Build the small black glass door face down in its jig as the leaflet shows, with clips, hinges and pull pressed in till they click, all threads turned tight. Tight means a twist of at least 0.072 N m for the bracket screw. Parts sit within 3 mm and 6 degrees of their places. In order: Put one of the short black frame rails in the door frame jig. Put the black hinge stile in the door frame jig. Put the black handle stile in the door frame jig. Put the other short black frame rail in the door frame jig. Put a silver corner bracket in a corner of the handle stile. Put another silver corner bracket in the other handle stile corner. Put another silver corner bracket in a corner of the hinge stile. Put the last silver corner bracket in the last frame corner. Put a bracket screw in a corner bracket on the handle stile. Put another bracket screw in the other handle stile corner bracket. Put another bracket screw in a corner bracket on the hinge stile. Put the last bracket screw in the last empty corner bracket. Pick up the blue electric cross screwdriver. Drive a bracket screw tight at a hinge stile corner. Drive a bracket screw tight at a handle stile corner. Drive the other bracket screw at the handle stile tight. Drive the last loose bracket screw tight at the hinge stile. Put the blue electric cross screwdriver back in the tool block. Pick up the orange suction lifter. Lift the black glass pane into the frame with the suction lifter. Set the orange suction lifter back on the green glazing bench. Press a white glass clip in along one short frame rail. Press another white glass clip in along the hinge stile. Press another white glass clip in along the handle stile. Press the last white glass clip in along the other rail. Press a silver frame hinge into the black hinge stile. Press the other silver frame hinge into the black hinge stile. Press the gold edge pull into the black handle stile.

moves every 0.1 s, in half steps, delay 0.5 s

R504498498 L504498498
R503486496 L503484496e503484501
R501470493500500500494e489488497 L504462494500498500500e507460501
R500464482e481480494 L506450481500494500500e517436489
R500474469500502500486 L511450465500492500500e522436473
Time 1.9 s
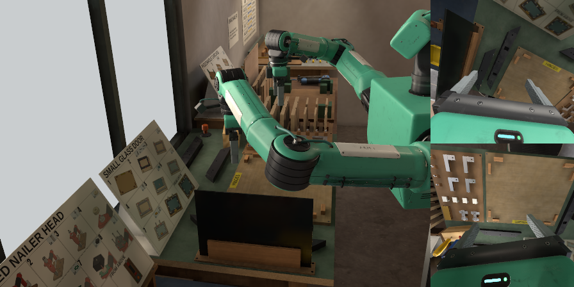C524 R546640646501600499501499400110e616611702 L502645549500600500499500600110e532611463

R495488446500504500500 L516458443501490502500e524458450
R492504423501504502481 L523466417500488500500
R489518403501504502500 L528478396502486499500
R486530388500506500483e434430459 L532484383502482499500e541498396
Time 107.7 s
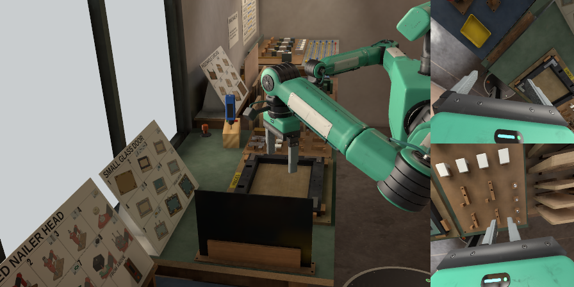C524 R595685714500600499524501597024e683626745 L532633508501600500466500594110e586612440

R502516499
hold
hold
hold
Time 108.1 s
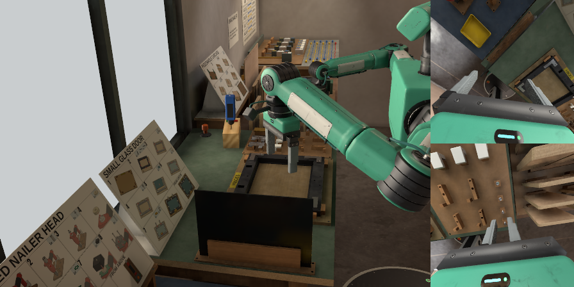C524 R599691721501600500524500597024e688629744 L531633508501600500466500594110e586612440

hold
hold
R500498497
hold
hold
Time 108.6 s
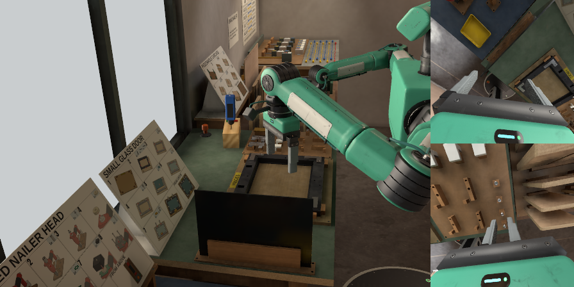C524 R599693721501600500524500597024e688629744 L531633508501600500466500594110e586612440

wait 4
R500516500501500502500
R498534501
R500538503
R501534502
R502528499
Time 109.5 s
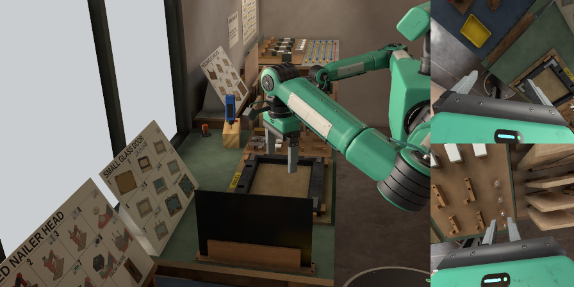C524 R599693720501600500524500597024e688629744 L531633508501600500466500594110e586612440

R502522499
R502514499
hold
hold
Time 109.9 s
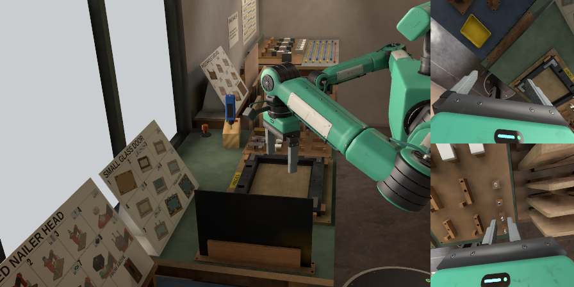C524 R599701721500600501524499597024e687628745 L531633508501600500466500594110e586612440

R502496499498500501476
hold
hold
hold
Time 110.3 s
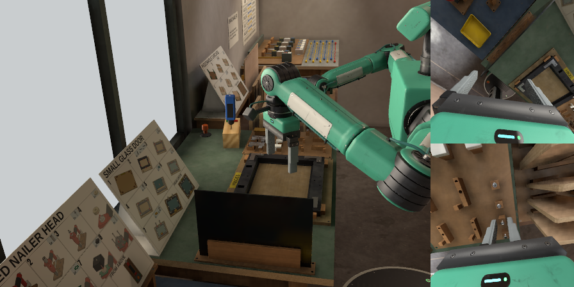C524 R599704721500600501524499597024e686628745 L531633508501600500466500594110e586612440

hold
hold
R502476499
R502456493
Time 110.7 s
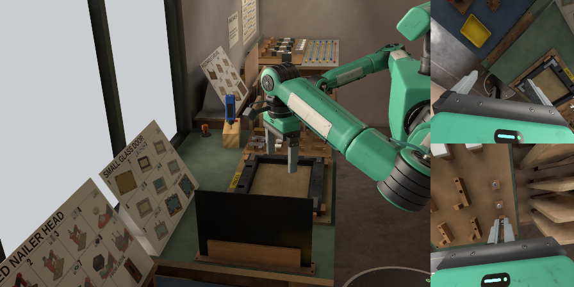C524 R599704721500600500524500597008e686629745 L531633508501600500466500594110e586612440

R500448479
R497456463502500499500
R491462439
R488472414
R483480393e422468508
R481488381e403460508
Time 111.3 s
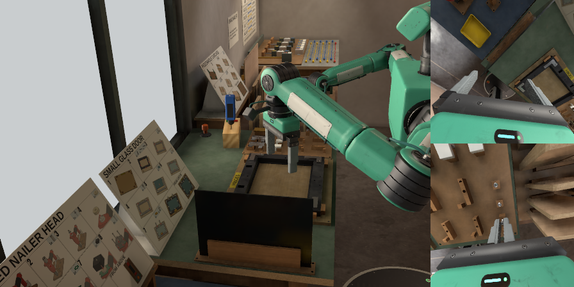C524 R599698720500600500524500597008e687628745 L531633508501600500466500594110e586612440

R481488376e387456501
R483492374e372460490
R482492374e364458481
R482492374e357460468
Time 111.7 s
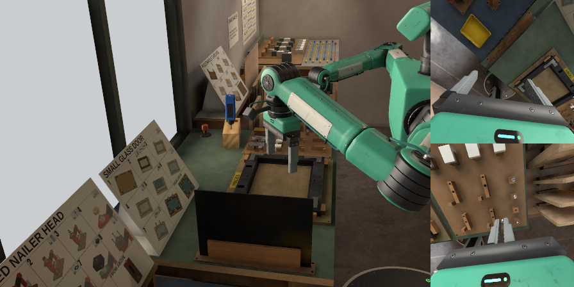C524 R596691705500600501524499597008e676625746 L531633508501600500466500594110e586612440

R482492374e354466455
R482492374e353470443
R483498387e368476435
R485506404
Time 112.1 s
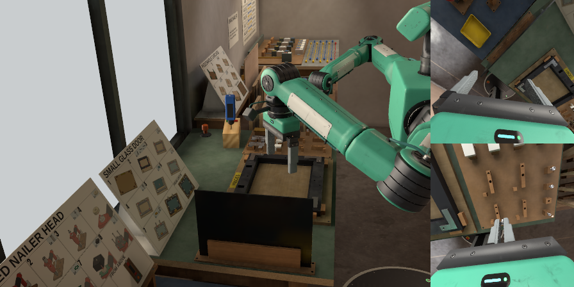C524 R592689679500600501524499597008e650615745 L531633508501600500466500594110e586612440

R489514430
R494524454
R498532480
R500532494
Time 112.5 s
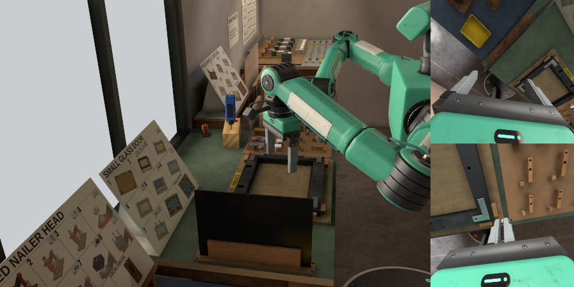C524 R588688653501600501524499597008e620609733 L531633507501600500466500594110e586612440

R502520499
R503506500
R501500502
hold
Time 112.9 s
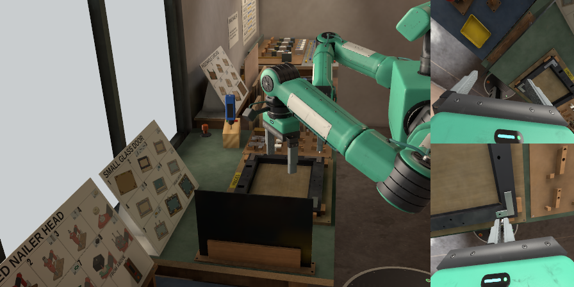C524 R585691641501600501524499597008e608609726 L531633507501600500466500594110e586612440

hold
hold
R503498503
hold
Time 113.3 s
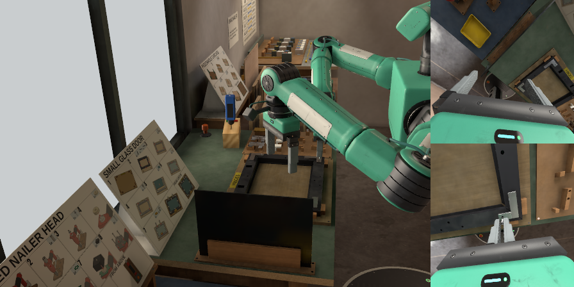C524 R585696640501600501524499597008e606612725 L531633507501600500466500594110e586612440

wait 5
R501502502
R500506500
R500510500
R500510500
R501508502
R501506502
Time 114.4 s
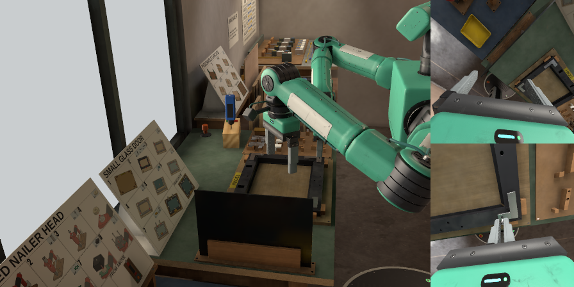C524 R585696640501600501524499597008e607612725 L531633507501600500466500594110e586612440

R503506500
R503506500
R503508500
R501510502
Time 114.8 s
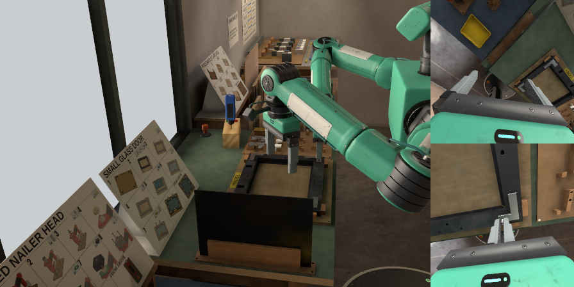C524 R585698640501600501524499597008e606614725 L531633507501600500466500594110e586612440

R501510502
R503506500
R503498500
hold
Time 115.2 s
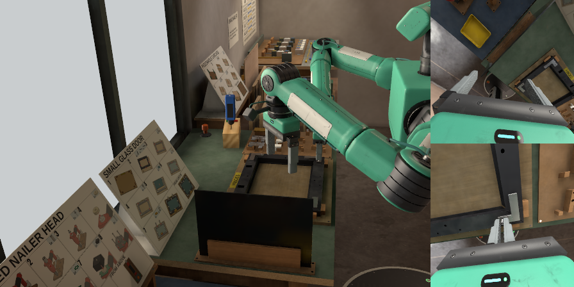C524 R585699640500600501524499597008e605615725 L531633507501600500466500594110e586612440

hold
hold
hold
hold
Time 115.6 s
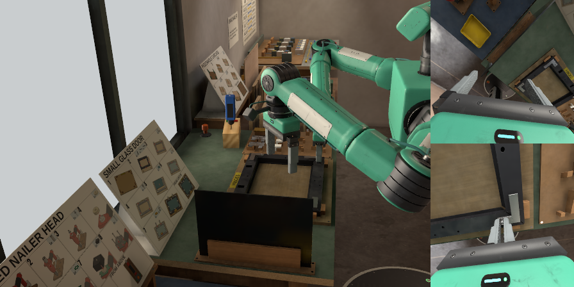C524 R585701640500600501524499597008e605616725 L531633507501600500466500594110e586612440

hold
R501498502500500500516
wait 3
R503498500
R503480503
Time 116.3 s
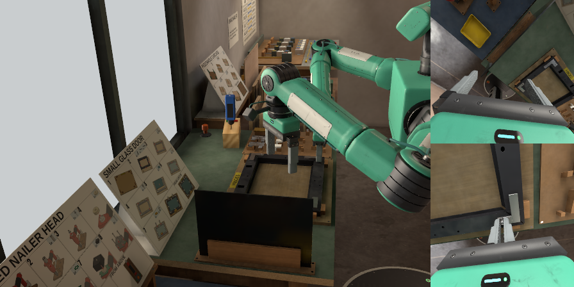C524 R585701640501600501524499597008e605616725 L531633507501600500466500594110e586612440

R505460509
R510454523
R516458539
R521466567
R530474591e614496562
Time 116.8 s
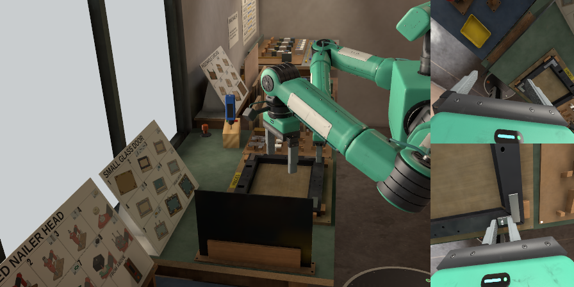C524 R585699640501600501524499597024e606615725 L531633507501600500466500594110e586612440

R536482610e640508566
R537486617e654522559
R538490621501498502500e664534547
R537490624e667540532
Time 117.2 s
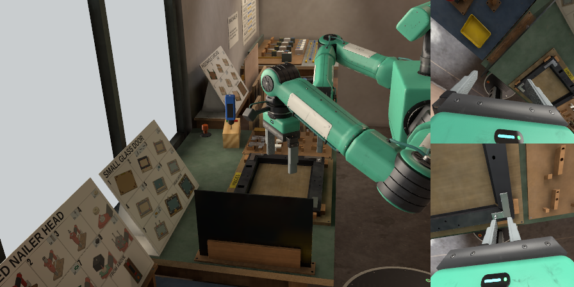C524 R587691648500600501524499597024e617611732 L531633507501600500466500594110e586612440

R537490624e656546514
R536490623
R536490623
R538492621
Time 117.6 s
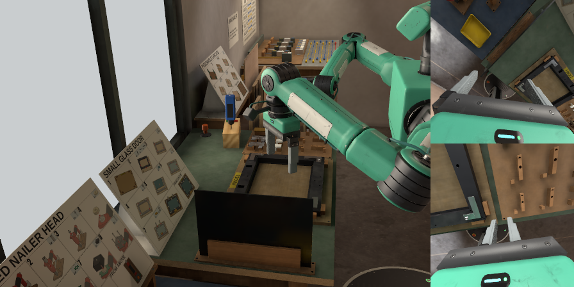C524 R593688669500600500524500597024e641613742 L532633508501600500466500594110e586612440

R533498607
R527508588502500499500
R517518562
R510526539
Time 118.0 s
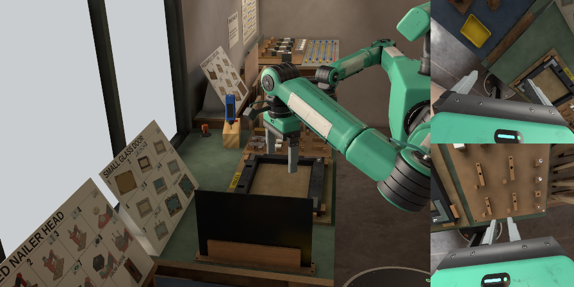C524 R602686697499600500523501597024e682626746 L531633508501600500466500594110e586612440

R505534517
R502536506
R501524502
hold
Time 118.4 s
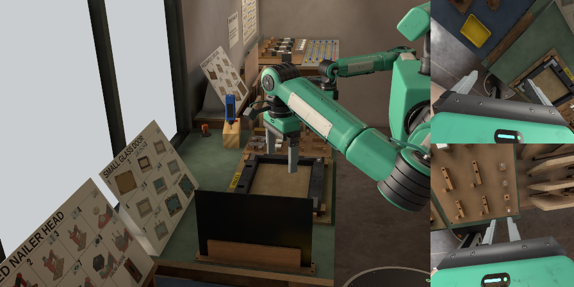C524 R608687716500600500523501597024e697632742 L532633508501600500466500594110e586612440

hold
hold
hold
R502498499
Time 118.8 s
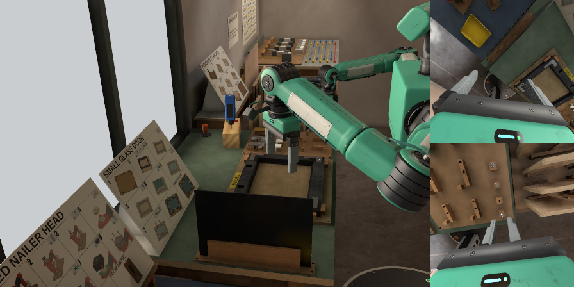C524 R608694719500600500523500597024e698632741 L531633508501600500466500594110e586612440

R500498497
hold
hold
R502498499
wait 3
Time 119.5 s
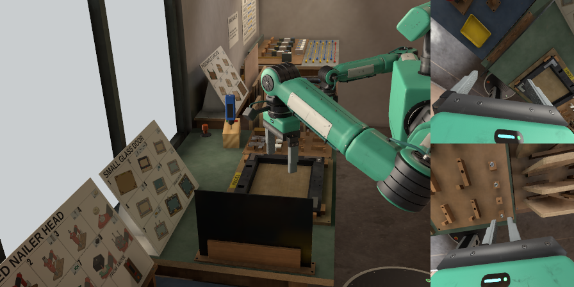C524 R608694718500600500523500597024e698632742 L531633508501600500466500594110e586612440

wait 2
R504514499
R504530499
R504536499499500498500
R502530499
R502524499
R502522499
R502514499
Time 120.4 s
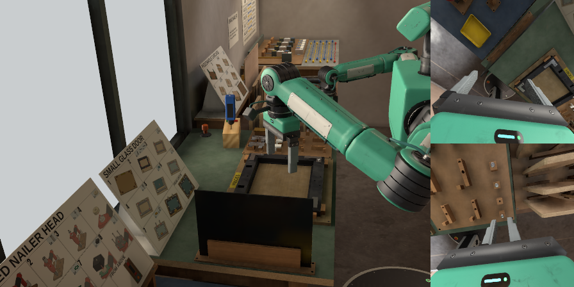C524 R608695718500600500523500597024e698632742 L531633508501600500466500594110e586612440

hold
hold
R502498499500500500476
hold
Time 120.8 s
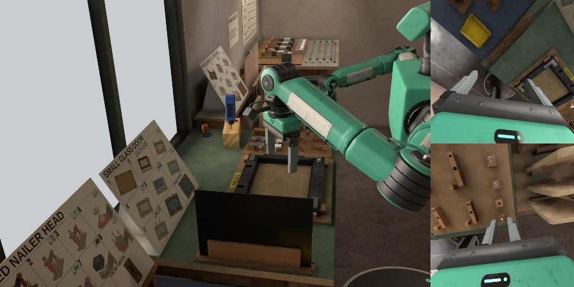C524 R609703718500600500523500597024e697632742 L531633508501600500466500594110e586612440

hold
hold
hold
hold
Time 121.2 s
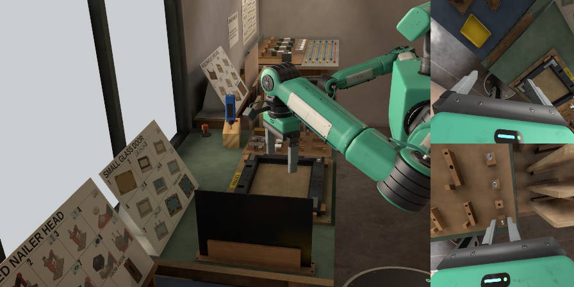C524 R609704718500600500523500597024e697631742 L531633508501600500466500594110e586612440

R502476499
R500454494e506508498
R497448481
R490456464
R483466438500500500500
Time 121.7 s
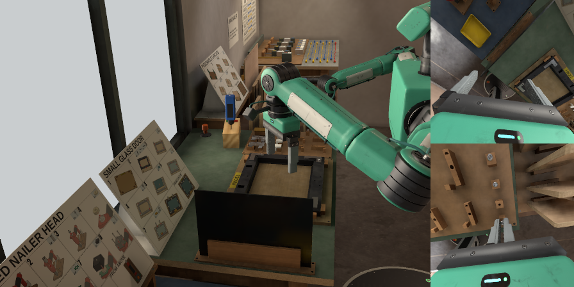C524 R609704718500600500523500597008e696631742 L531633508501600500466500594110e586612440

R474472416
R467482396
R464490383
R461494377e359448509
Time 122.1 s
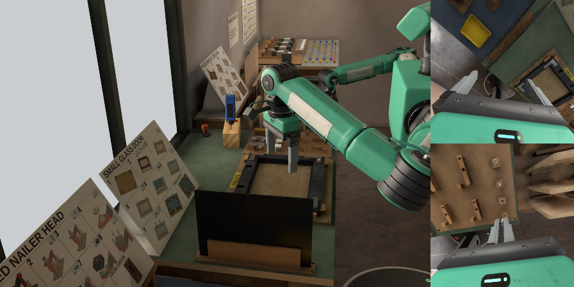C524 R608696716500600500523500597008e697633742 L532633508501600500466500594110e586612440

R461494377498500501500e347444496
R462494379e344448483
R464494377e338456467
R463494376e335460448
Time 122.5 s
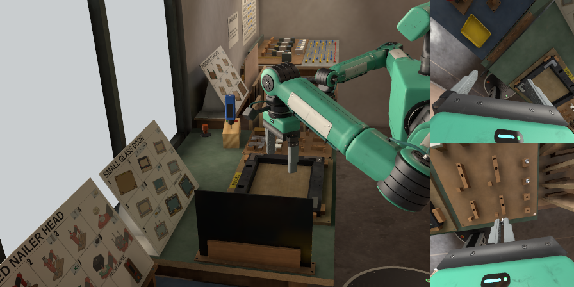C524 R600691694500600500523500597008e676625746 L531633508501600500466500594110e586612440

R460494376
R461496377498500501500
R461494377
R462494379e371484405
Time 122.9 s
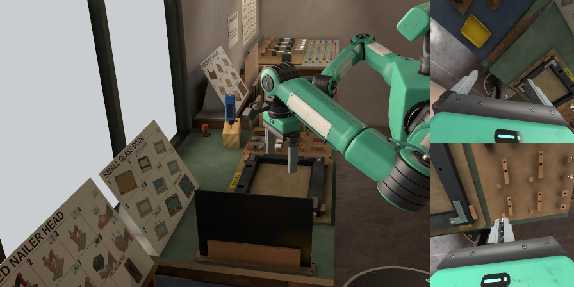C524 R593690672500600500523500597008e652616745 L531633508501600500466500594110e586612440

R462494379e383484398
R461494377e395492393
R461494377e406498388
R461494380e419500387
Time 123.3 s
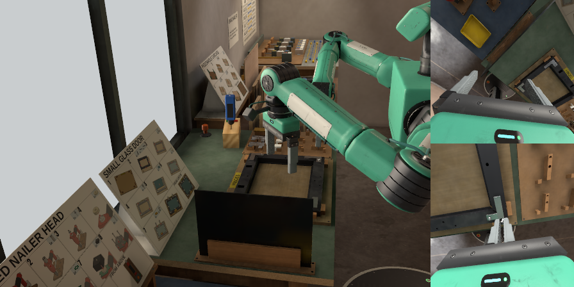C524 R584689643500600501523499597008e611608728 L531633507501600500466500594110e586612440

R461494380e431504388
R461494380e439508383
R460494378e449508388
R461494380
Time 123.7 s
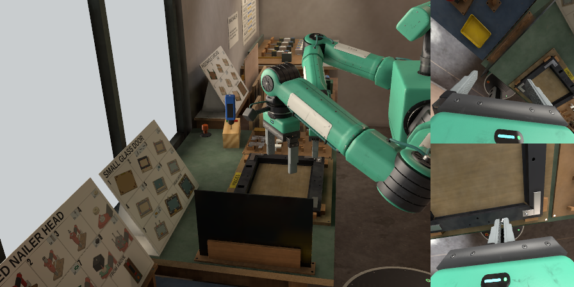C524 R575688617500600501523499597008e588606705 L531633507501600500466500594110e586612440

R462494381
R466498392
R469506407
R476516433
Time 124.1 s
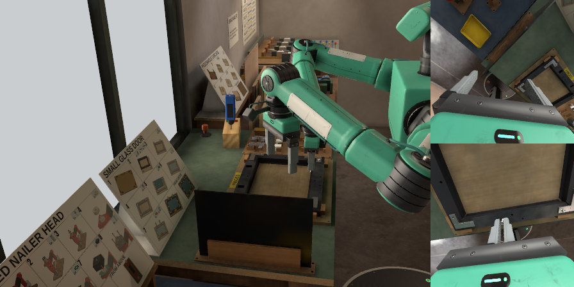C524 R568687595500600501523499597008e577606686 L531633507501600500466500594110e586612440

R484524458
R490532480
R496532493
R500520500
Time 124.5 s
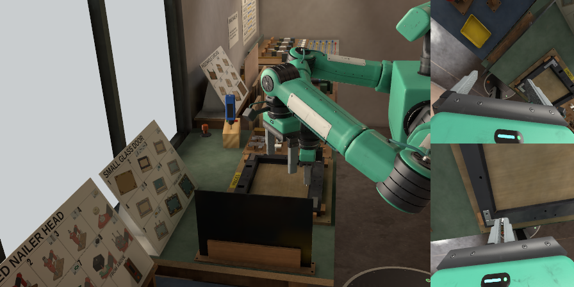C524 R559688569500600501523499597008e569609658 L531633507501600500466500594110e586612440

hold
hold
hold
hold
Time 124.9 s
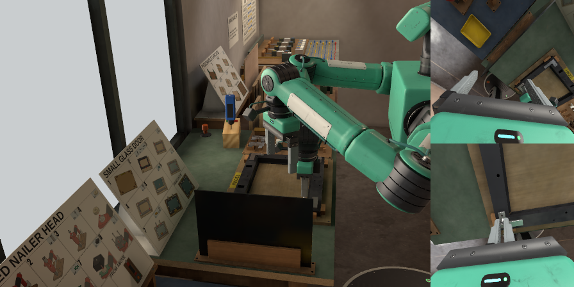C524 R557694562500600500523500597008e567614651 L531633507501600500466500594110e586612440

hold
R503498503
hold
R503498503
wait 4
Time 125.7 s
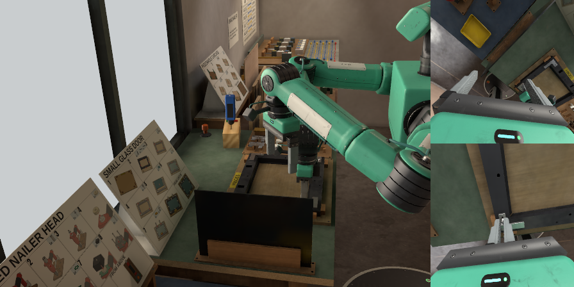C524 R557695563499600500523500597008e567614651 L531633507501600500466500594110e586612440

hold
R501502502
R503506500
R503508497
R503510497
R502510499
R503508500
R503508500
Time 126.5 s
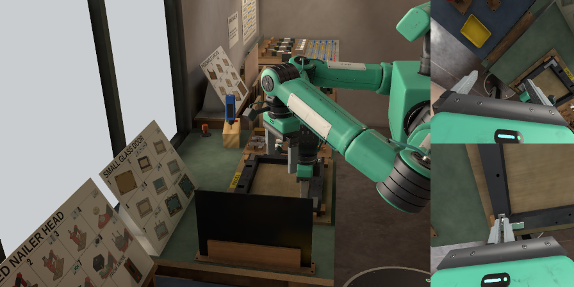C524 R557696563499600500523500597008e567615651 L531633507501600500466500594110e586612440

R503508500
R501508502
R503508503
R503508503
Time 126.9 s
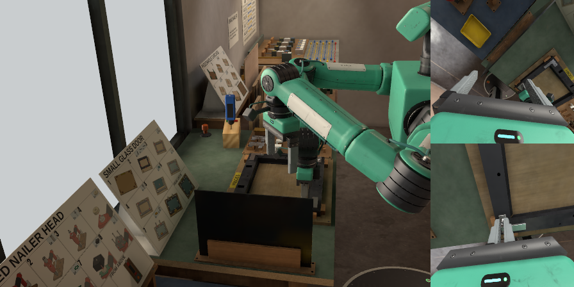C524 R557698562499600500523500597008e567616651 L531633507501600500466500594110e586612440

R501508502
hold
R501498502
R503498500
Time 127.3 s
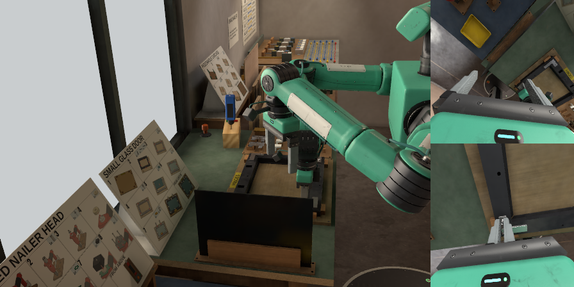C524 R557700562500600500523500597008e567617650 L531633507501600500466500594110e586612440

hold
hold
hold
hold
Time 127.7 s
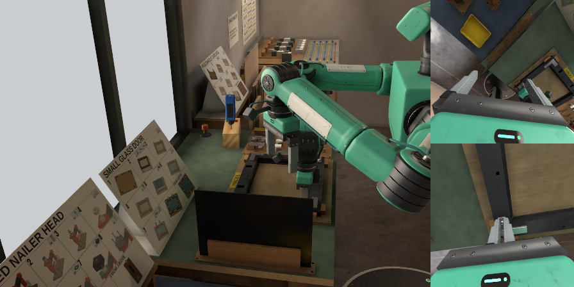C524 R557701562500600500523500597008e567618650 L532633507501600500466500594110e586612440

R502498499500500500516
hold
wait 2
R503496503
R504480505
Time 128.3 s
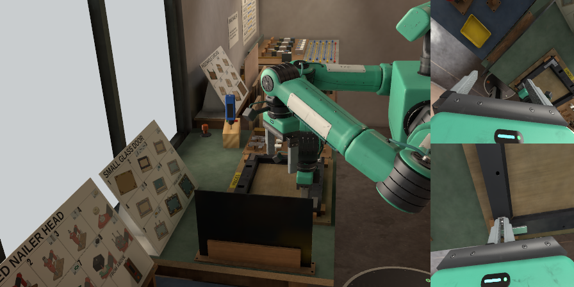C524 R557701562499600500523500597008e567618650 L531633507501600500466500594110e586612440

R504462507
R504456520
R508460536
R513466560
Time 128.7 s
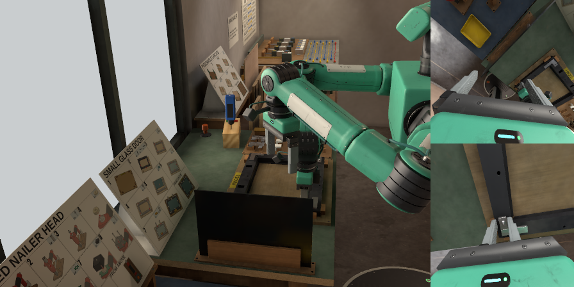C524 R557701562500600500523500597024e567618650 L531633507501600500466500594110e586612440

R518474580
R522484601
R523490613
R525494619
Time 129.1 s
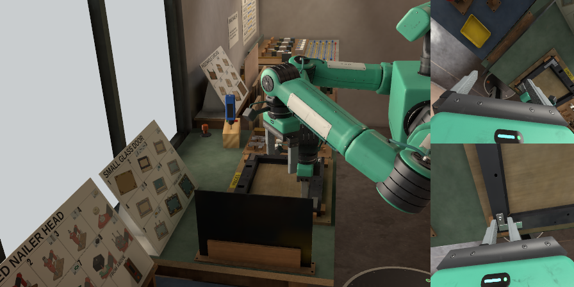C524 R557693566499600500523500597024e568613655 L531633507501600500466500594110e586612440

R525496619
R525496619e551490610
R526494621e561488609
R526494621
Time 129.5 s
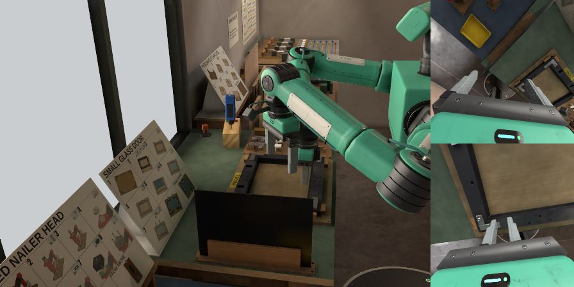C524 R561689585499600500523500597024e572609675 L531633507501600500466500594110e586612440

R525496619
R524496621
R525494619e594502598
R525494619e602502591
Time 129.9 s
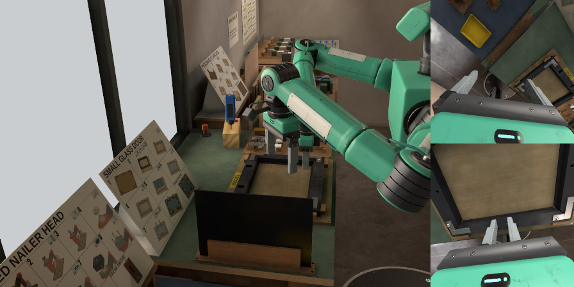C524 R566688610499600500523500597024e583607698 L531633507501600500466500594110e586612440

R525494619e608508583
R526494621e614514575
R526496621e618520567
R525496619e620520557
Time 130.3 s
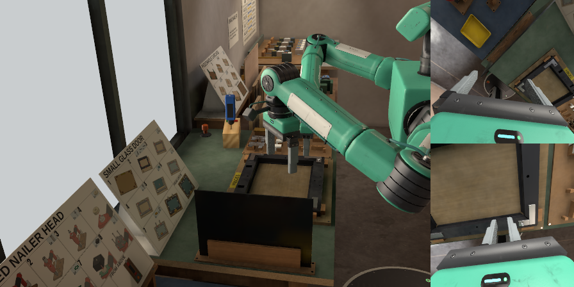C524 R572687635500600500523501597024e601608720 L531633507501600500466500594110e586612440

R525496619e616524544
R525494619e617526536
R524494618e612526527
R524494618e607526518
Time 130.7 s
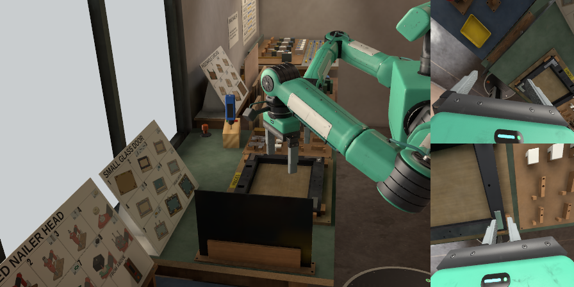C524 R577687660500600499523501597024e626610737 L531633507501600500466500594110e586612440

R525494619
R525494616
R523496613502502499500
R519504598
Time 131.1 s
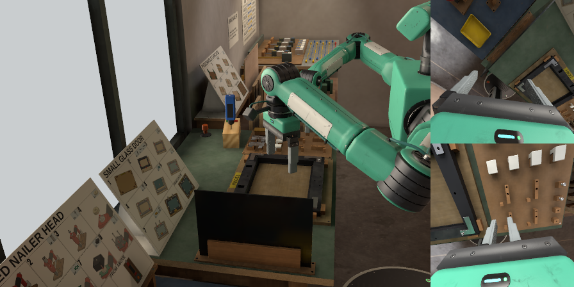C524 R582686685500600499523501597024e652616745 L531633508501600500466500594110e586612440

R516512579
R512522553
R506528532
R503534513
